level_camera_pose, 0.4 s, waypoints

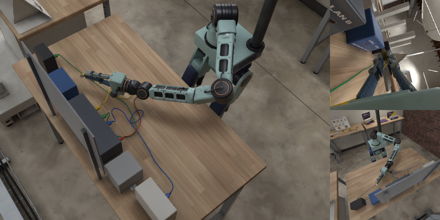R -319 1339 1029, -94 6 34, -6 -100 3, 12. Base. Camera 1451, 2 85 53, 100 -3 0
R420835507406506534494400503012 B500500500

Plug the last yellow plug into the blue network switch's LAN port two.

R412843517406507534494400503000
